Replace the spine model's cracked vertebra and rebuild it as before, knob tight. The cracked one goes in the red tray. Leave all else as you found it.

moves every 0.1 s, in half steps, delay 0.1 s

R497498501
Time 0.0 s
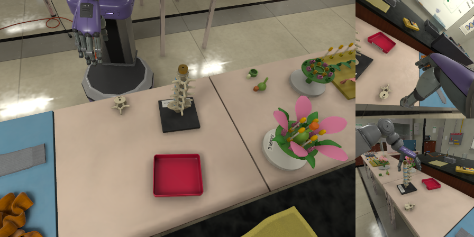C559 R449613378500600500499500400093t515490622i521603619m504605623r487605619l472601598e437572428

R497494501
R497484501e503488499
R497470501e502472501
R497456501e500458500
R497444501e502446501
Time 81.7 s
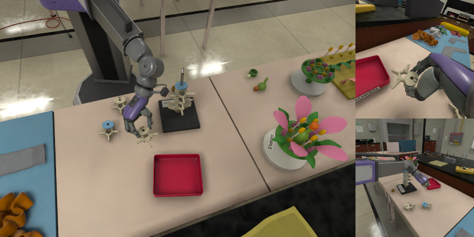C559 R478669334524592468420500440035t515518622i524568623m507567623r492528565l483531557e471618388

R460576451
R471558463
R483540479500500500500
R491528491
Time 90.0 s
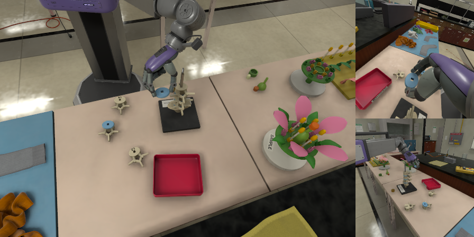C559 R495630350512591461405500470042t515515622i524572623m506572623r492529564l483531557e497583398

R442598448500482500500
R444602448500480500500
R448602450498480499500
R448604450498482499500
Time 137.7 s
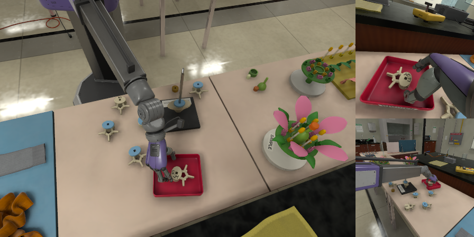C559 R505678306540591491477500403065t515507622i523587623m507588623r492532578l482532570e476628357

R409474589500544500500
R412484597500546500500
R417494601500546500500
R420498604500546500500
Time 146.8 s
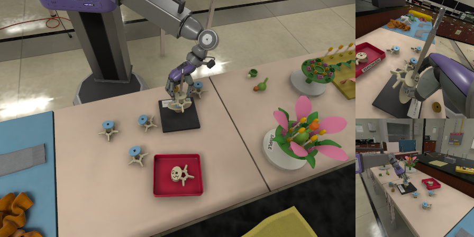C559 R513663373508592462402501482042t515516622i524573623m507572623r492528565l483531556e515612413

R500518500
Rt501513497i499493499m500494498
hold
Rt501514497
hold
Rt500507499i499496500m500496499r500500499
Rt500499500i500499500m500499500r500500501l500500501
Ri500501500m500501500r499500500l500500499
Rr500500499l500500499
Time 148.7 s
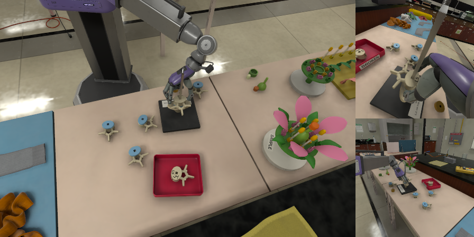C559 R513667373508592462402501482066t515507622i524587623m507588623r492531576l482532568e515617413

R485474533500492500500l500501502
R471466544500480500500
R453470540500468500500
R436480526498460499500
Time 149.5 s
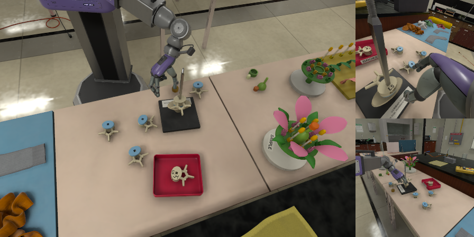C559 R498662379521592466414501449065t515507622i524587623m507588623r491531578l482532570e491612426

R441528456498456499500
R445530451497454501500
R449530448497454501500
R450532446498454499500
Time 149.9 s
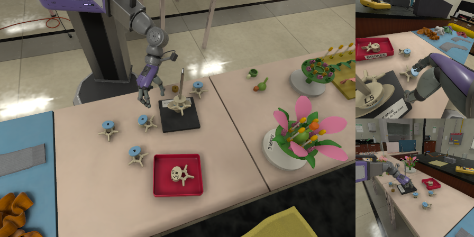C559 R488668371530592473433500426065t515507622i524587623m507588623r491531578l482532570e472616423

R450534446498456499500
R450536446498458499500
R457534454498466499500
R467532465500480500500
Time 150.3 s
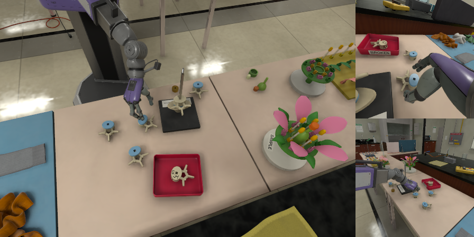C559 R479675361536591482457500410065t515507622i524587623m507588623r491531578l482532570e456622416

R479526479500492500500
hold
hold
hold
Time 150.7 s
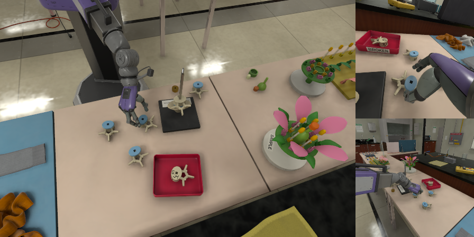C559 R476679358537591485463500407065t515507622i524587623m507588623r491531578l482532570e449626411

R497508501
R497518501
R498526499500498500500
R500524500
R500514500
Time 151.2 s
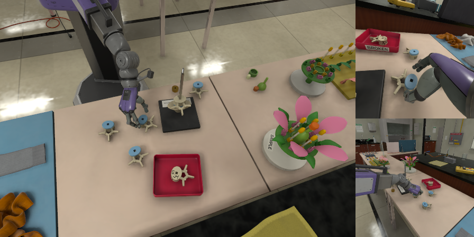C559 R476682358537591485463500407065t515507622i524587623m507588623r491531578l482532570e449628411

hold
R497500501
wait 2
Rt500504500i500498500m500497500
Rt500507500i500494500m500493500
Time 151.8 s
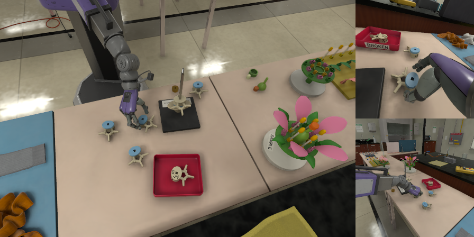C559 R476684358537592485463500407065t515507622i524587623m507588623r491531578l482532570e449630411

Rt500510500i500491500m500490500
Rt500510500i500490500m500489500
Ri500490500m500489500
Rt500505500i500490500m500494500
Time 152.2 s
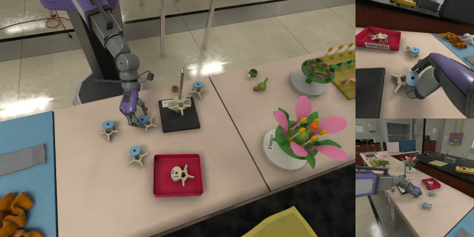C559 R476684358537592485463500407045t515517622i524577623m507577623r491531578l482532570e449630411

Rt500495500i500497500m500498499
Rt501502499i499498500m500497499r500500498l501500499
Rt501508498i499497499m500496498r500499496l501499496
Rt501511497m500495498l502499496
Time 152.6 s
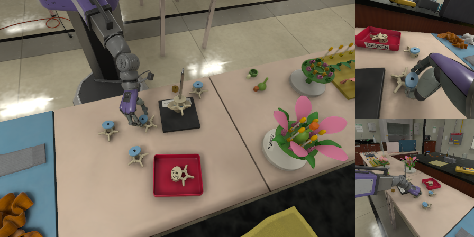C559 R476684358537592485463500407044t515515622i524574623m507574623r491531578l482532569e449630411

R499490502t500511498i500493499m500492498r500499496l502499496
R499478502t500513498i499491499m500491498r500499496l501499496
R501454503501504498500t500512498r500499496l501499496
R503430503501514498500r500499496l501499496
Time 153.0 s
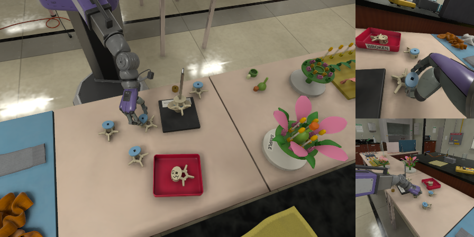C559 R476681358537592485463500407042t515516622i524572623m507572623r491530573l483531563e450627411

R510404507500524500500t501512498i499494500m499493499r500499496l501500496
R516392509500534500500
R521384512500540500500t500513498r500499496l500500498
R523384513498544499500t500514498i500493499r500499496l500500498
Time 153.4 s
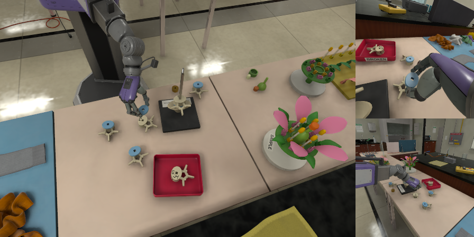C559 R478664359535591479448500414042t515516622i524573624m506572623r492529569l484531559e454616413

R525384513499544502500
R527386514500542500500t501513498r500500496
R531386514500542500500
R536388516500542500500
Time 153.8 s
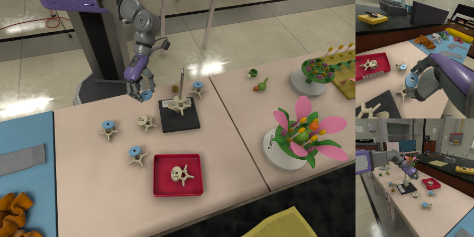C559 R482643361528591470427500432042t515516622i524572623m506572623r492528566l484531557e467599415

R548392520500542500500
R559400525500542500500
R574412527500544500500
R587430531500544500500
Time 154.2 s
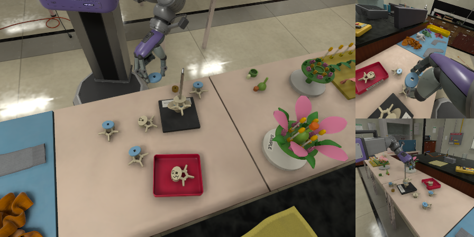C559 R492623365518591464411500455042t515516622i524572623m506572623r492528566l484531557e483582414

R595454532500540500500
R597478533500536500500
R580502527500528500500
R554518518500516500500
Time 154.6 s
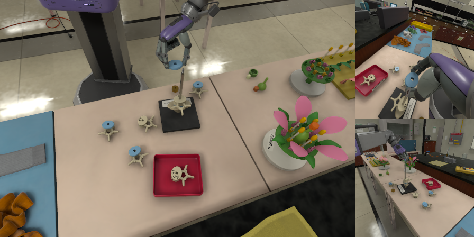C559 R508616371509591460402500479042t515516622i524572623m506572623r492528566l484531557e506573413

R526520510
hold
hold
R497498501
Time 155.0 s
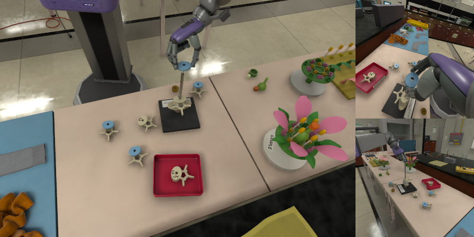C559 R514619372507591460401500483042t515516622i524572623m506572623r492528566l484531557e515576414

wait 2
R497502501502498501500
R496508500
R496514500502498501500
R496520500
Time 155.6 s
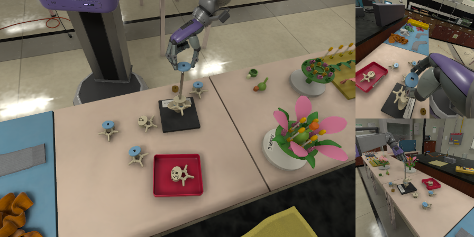C559 R514620372507592461402499482042t515516622i524572623m506572623r492528566l484531557e515576414

R497532501
R497548501
R499566502
R499580502
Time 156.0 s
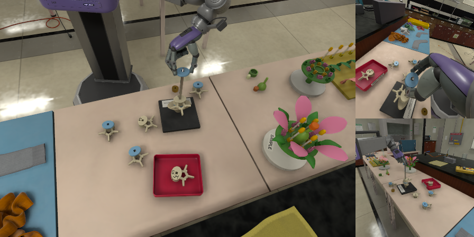C559 R513627372507592461402499482042t515516622i524572623m506572623r492528566l484531557e515582414

R497588501
R497588501
R497588501
R498588499t500512498i499494499m501493498r500501497
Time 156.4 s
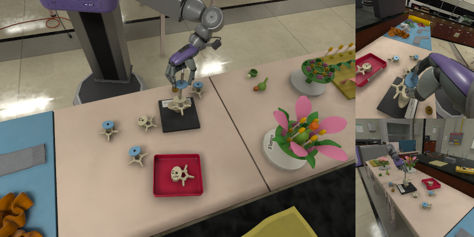C559 R513644372506592461402499482042t515516622i524572623m506572623r492528566l484531557e515596414

R498582499
R497570501
R497552501
R497534501
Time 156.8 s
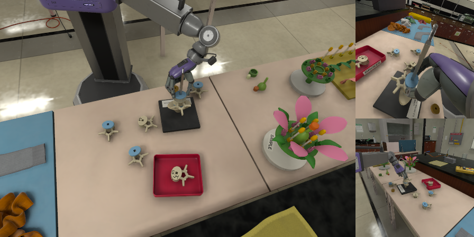C559 R513659372506592461402499482042t514515622i524572623m507572623r492529565l483531556e515609413

R497516501
hold
hold
hold
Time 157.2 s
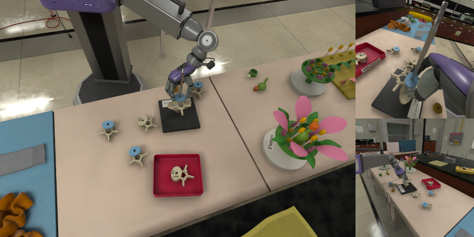C559 R513662372507592461402499482042t514515622i524572623m507572623r492529564l483531556e515613413

Rt501506499i499497500m500497499r500500499
Rt501500500i500501500m500499500r500500501l501500500
Rt500499500m500501500r499500500l500500499
Rr500500499l499500500
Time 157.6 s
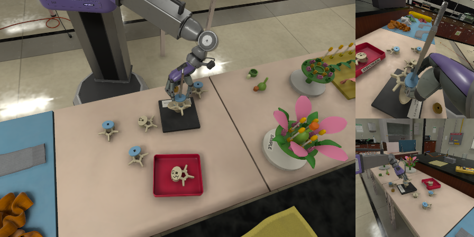C559 R513662372507592461402499482044t515514622i524573623m507573623r492529565l484531556e515613413

Rt499499500i500501500m500501500r500500499l500500501
Rt500499500m500501500l500500501
Rt500495500i500505500m500506500r500500501
Rt500493500i500511500m500511500r500501505l500500506
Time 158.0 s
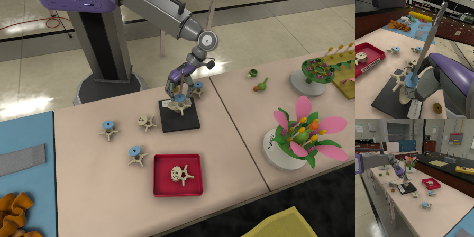C559 R513662372507592461402499482046t514513622i524574623m507574623r492529565l483531556e515613413

Rt500492500i500513500m499512500r500501506l500499507
Rt500496500i500509500l500501507
Rt501500500r499500503l500501505
Rt501502500r499501503
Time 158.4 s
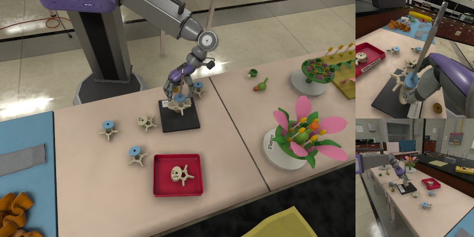C559 R513662372507592461402499482067t515505622i524587623m506586623r492530571l483530563e515613413

R498494505t500503500r499501503
R495486515r500501503l500501502
R488478527500494500500r500501503l500501502
R472474538500484500500r500501503l500501502
R456480535500472500500l500501505
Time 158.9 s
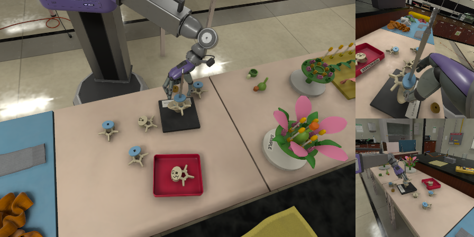C559 R513660375507592461402499481064t515508622i524587623m506587623r491531575l482532566e514612416

R442494522501464498500
R437510504501462498500r500500501l500500502
R437520489500460500500l500500501
R441526480498458499500
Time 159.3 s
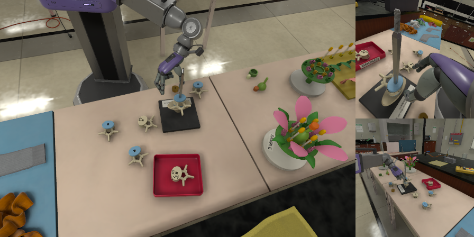C559 R503659379516592464408500461064t515508622i524587623m506587623r491532578l482532570e498610424

R444530473498458499500
R448534470498460499500
R450532464498460499500
R451534463500458500500
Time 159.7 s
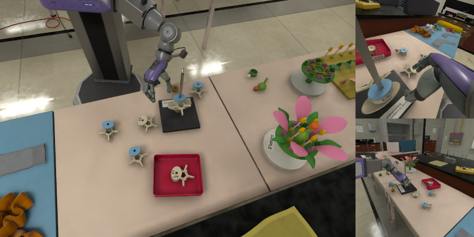C559 R494665375525592469422500438064t515508622i524587623m506587623r491532578l482532570e481614425

R452532461500458500500
R455534460500460500500
R455534458499460497500
R455534458499460497500
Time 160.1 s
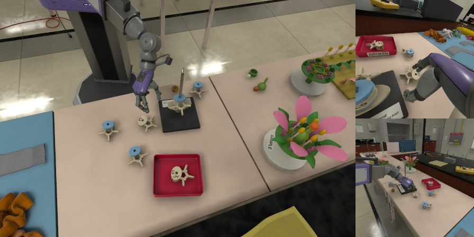C559 R485671368532592477442500419064t515508622i524587623m506587623r491532578l482532570e465620420

R456532456498462499500
R461532460498470499500
R470528469
R480520482500494500500
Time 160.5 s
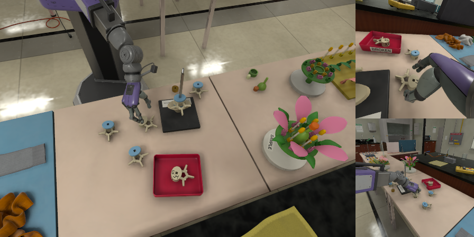C559 R478678360538591485463500407064t515508622i524587623m506587623r491532578l482532570e451625413

R488510492
hold
hold
hold
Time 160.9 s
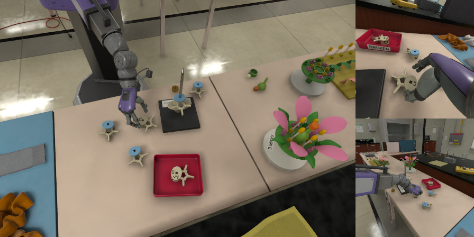C559 R475681358538591486466500406064t515508622i524587623m506587623r491532578l482532570e448628411

hold
hold
R499498502
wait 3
R500506500
R500514500500498500500
R500524500
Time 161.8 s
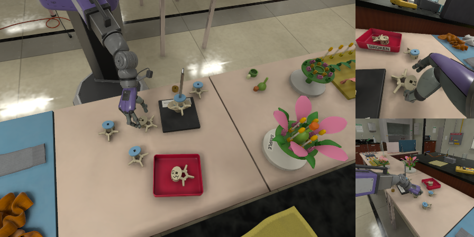C559 R475682358538591486465500406064t515508622i524587623m506587623r491532578l482532570e448628411

R497530501
R497530501501498498500
R499524502
R500512500
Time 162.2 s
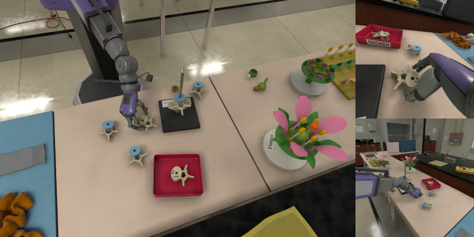C559 R476687358538591487467500406064t515508622i524587623m506587623r491532578l482532570e448632410

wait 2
R497498501
hold
Rt500503500m500496500
Rt500507500i499496500m500493500
Rt500510500i499493500m500490500
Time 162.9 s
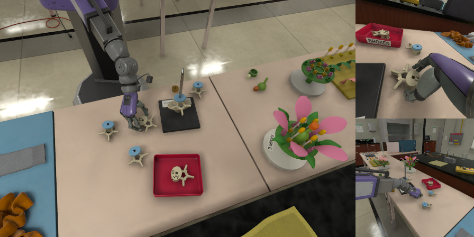C559 R476689358539591487467501406063t515509622i524587623m506586623r491532578l482532570e448634410

Rt500510500i500491500m500489500
Ri500491500m500489500
Rt500504500i500491500m500494500
Rt500492500i500493500m500499499
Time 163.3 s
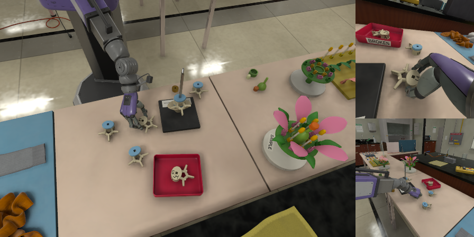C559 R476689358539591487467501406044t515518623i524578623m506575624r491532578l482532570e448634410

Rt500495499i500496500m500497499
Rt500506498i500495499m500493498r500499498l501500500
Rt501515497i499492498m500490497r500499496l501499497
Rt501520496i499490498m500489497l502499496
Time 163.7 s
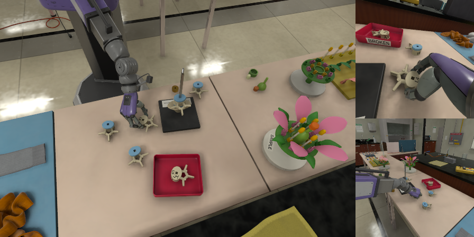C559 R476689358539591487467501406044t515513622i524572623m506572623r491531578l482532570e448634410

Rr500499496
R499490502i499490499m500489497r500499496l502500496
R499476502r500499496l501499496
R501452503498504499500i499490498r500499496l501499496
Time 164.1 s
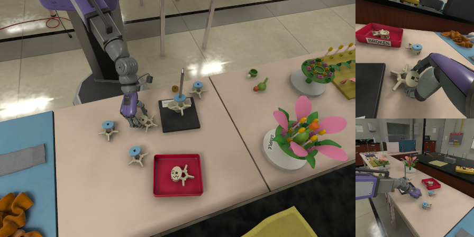C559 R476688358539591487467501406040t515516622i524571623m506571623r492530574l483531565e448634410

R506426505498514499500r500499496l501499496
R516404509500526500500r500499496
R523392513500536500500r500499496l500500498
R527386514500542500500r500499496l500501498
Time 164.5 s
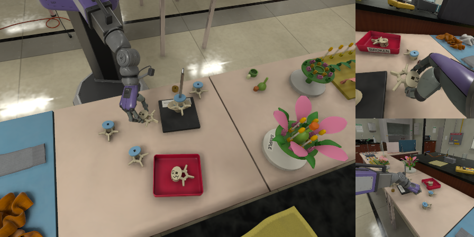C559 R477676359538591484459500409040t515515622i524570623m507571623r492529570l484530560e451624412

R528384515500544500500
R530384516500544500500t502518496r500500496l500501499
R530386516500544500500
R534386517500544500500
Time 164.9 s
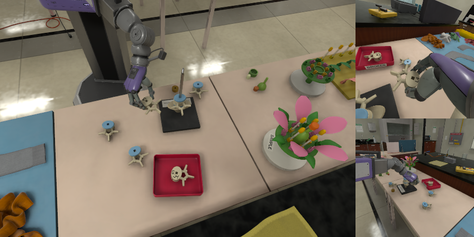C559 R482655361532591474436500423040t515515622i524570623m507571623r492528567l483531558e464606415

R536386516500544500500
R542390519500544500500r500500497l501500500
R548392520500544500500
R560400523500544500500
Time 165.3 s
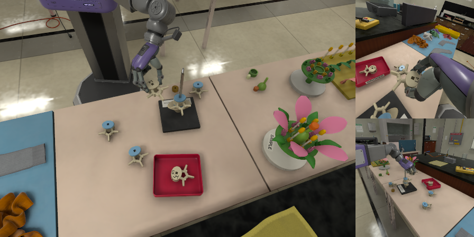C559 R489634364523591466417500444040t516515622i524570623m507570623r492528565l483531557e479589415

R573410524500544500500
R584430527500544500500
R592454530500540500500
R582480526501530498500
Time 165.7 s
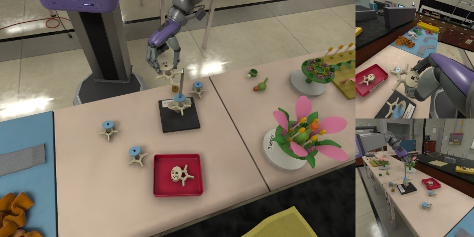C559 R501617368513591461405500470040t516515622i524570623m507570623r492528564l483531556e499575414

R560502518501516498500
R534510511
R511508505500502500500
hold
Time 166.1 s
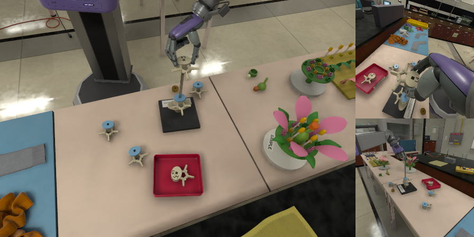C559 R514616372507591460401501484040t516515622i524570623m507570623r492528564l483531556e515573414

hold
hold
R496502500504498500500
R494506499506498501500
R494510499
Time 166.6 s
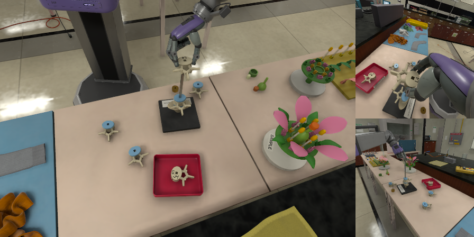C559 R514616373507591460401501484040t516515622i524570623m507570623r492528564l483531556e515574414

R496516500
R497526501
R498540499
R498558499
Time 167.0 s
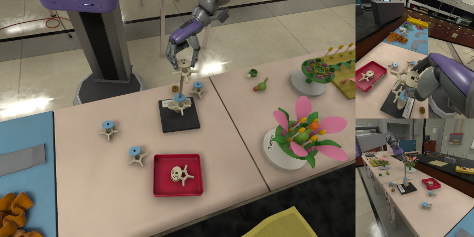C559 R513620373507592462401501483040t516515622i524570623m507570623r492528564l483531556e515576413

R498574499
R497584501
R497588501
R497588501
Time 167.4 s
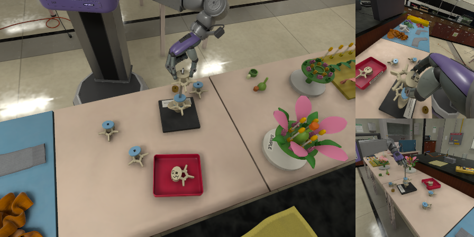C559 R513633372507592462401501483040t516515622i524570623m507570623r492528564l483531556e515588413

R497584501
R499578502
R499568502
R499550502
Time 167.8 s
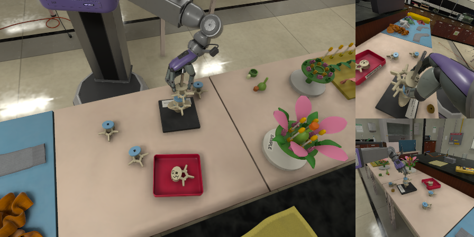C559 R513651372507592462401501483040t516515622i524570623m507570623r492528564l483531556e515605413

R497534501
R497516501
Rt500518496
hold
